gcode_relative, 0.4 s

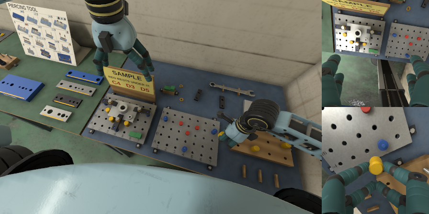R 314 -241 94, 1 -1 -100, 84 -54 1, 17, tips 19 -15 130, 19 18 130, -19 6 127, -19 -5 127. L 362 142 376, 0 0 -100, 0 -100 0, 112, tips 19 66 131, 19 -66 131, -19 -66 131, -19 66 131. Base. Camera 118 9 635, 48 7 -87, 15 -99 0

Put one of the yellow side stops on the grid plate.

T1 G91 G1 X-26.3 Y71.5 Z-7.4 A-0.3 B-0.3 C2.8 S2.2
T2 G91 G1 X0.1 Y0.3 Z-0.1
